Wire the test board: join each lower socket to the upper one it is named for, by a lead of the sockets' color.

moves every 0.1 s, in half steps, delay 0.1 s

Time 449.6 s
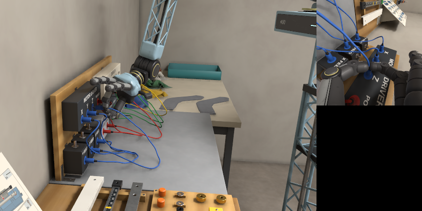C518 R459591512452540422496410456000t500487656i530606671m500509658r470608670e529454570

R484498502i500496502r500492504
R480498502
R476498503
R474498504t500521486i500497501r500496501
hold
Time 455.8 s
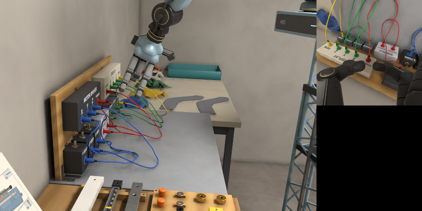C518 R479570557456581540493541409018t500478658i530624657m500519660r470621660e569424489

R472552523514496507500
R469550519510496506500
R467548518507496505500e477570491
R468546520507498505500e483574487
R471538515507498503500e483560496
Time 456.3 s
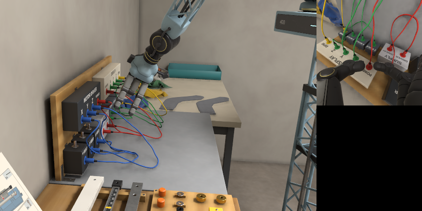C518 R472583563450572548493551415019t500478658i530625657m500520660r470625657e564445483

R471528515505498503500e484544502
R472518512
R476514510
R477510507
R481508506
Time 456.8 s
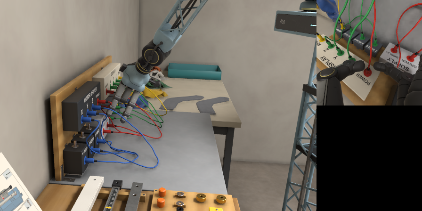C518 R464590566448569550493555416019t500478658i530625657m500520660r470625657e561457483

R487504505
hold
R500500500
hold
hold
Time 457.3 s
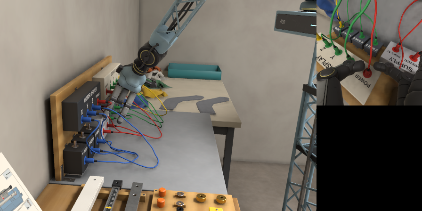C518 R461591567448570550493554416019t500478658i530625657m500520660r470625657e559459484

hold
R494494499t500504500m500496500
R489490496t500505500m500495500
R491492496t500505500m500495500
Rt500504500m500495500
Rt500503500m500495500
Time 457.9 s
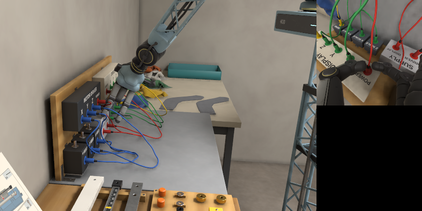C518 R460590566448570550493554416010t500482658i530625657m500515660r470625657e560460483

Rt500503500m500495500
R494498501t500504500m500495500
R488498503t500499500m500495500
R484500504t500508495i500497503m500486492r500497503
R482500502t500517488i500493506m500473480r500493506
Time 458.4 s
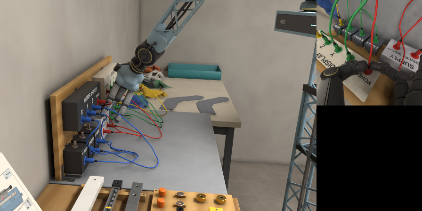C518 R459590567448570549493554416003t500484658i530625657m500510661r470625656e560460483

Rt500524483i500493506m500465470
Ri500492506r500492506
Ri500492506r500492506
Rt500523484i500492506m500466472r500492506
Ri500492505r500492505
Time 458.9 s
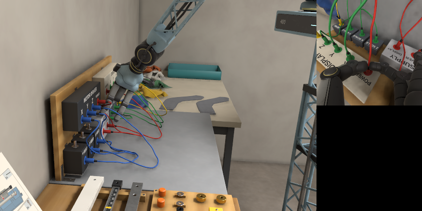C518 R459590567448570549493554416000t500485657i530614666m500509659r470615664e559461483

Ri500492505r500492505
Ri500492505r500492505
R484498500i500492505r500492505
R480498501i500493504r500492505
R476498501r500492505
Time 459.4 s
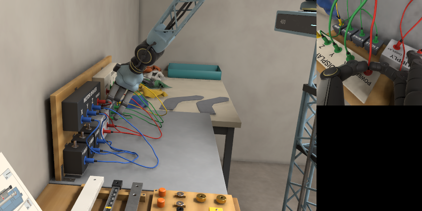C518 R459590567448570549493554416000t500485657i530602673m500509659r470605671e559461483

Rr500492504
Ri500498501r500495502
hold
Ri500498501r500497501
R477498499t500523485i500499500r500498501
R487498499t500516490i500506496m500475482r500506497
R500498498500500500500t500502497i500516490m500495494r500519489
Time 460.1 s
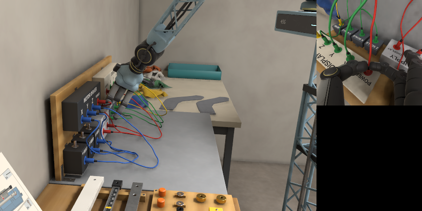C518 R459590567448570549493554416000t500485657i530597676m500509659r470596675e559461484

R502498500t500492501i500520487m500511500r500521487
Rt500490502i500520486m500514501r500516489
Rt500489502i500514489m500515502r500513490
Rt500494501i500508494m500507501r500510492
Rt500498500i500504497m500502500r500508493
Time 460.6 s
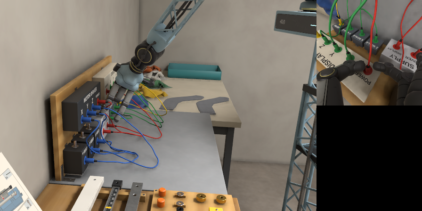C518 R459590567448570549493554416021t500477658i530621660m500521660r470619662e559460484

R502498500t500501500m500499500r500505495
R515492493t500501500r500504497
R530480487m500499500
R545464480496502499500
R556450477491504496500r500500501
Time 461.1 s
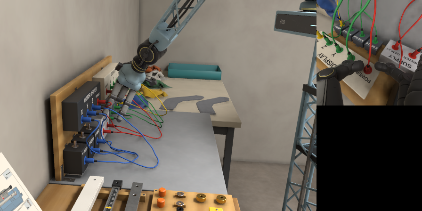C518 R462588565448570549493554416024t500475658i530625657m500523660r470627654e561457482

R562438474486504493500r500499501
R564430473482504492500
R552428476477506491500r500499500
R539432481475508489500r500502498
R527434482473506488500
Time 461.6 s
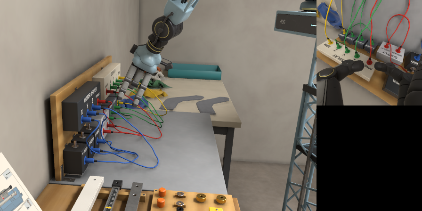C518 R477572559453578541493543410024t500475658i530625657m500522660r470623659e567427490

R514432480470506486500e516400578
R505432485466506485500r500503497e512410588
R495434489464504484500e506422591
R491434488464502486500e504432591
R489436488466502485500e503444585
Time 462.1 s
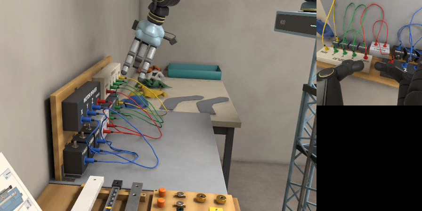C518 R481556554465591520492518402024t500475658i530625657m500522660r470623659e571402510

R492450492473502488500e501460567
R495474495484500493500e498482537
R498494498
hold
hold
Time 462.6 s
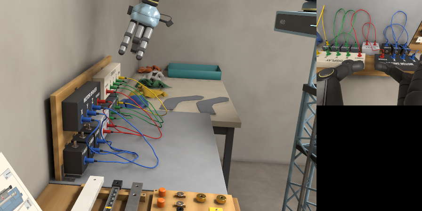C518 R480546551472596503492500400024t500475658i530625657m500522660r470622659e572393523

hold
hold
R500500502
R500500502
hold
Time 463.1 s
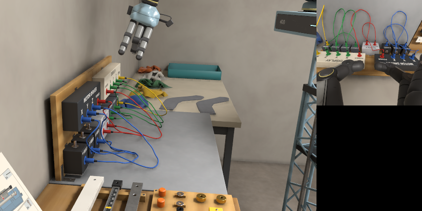C518 R480546551472596502492500400024t500475658i530625657m500522660r470622659e571393524

hold
hold
hold
hold
hold
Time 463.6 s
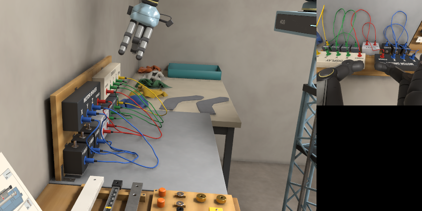C518 R480546552472596502492500400024t500475658i530625657m500522660r470622659e571393524

hold
hold
hold
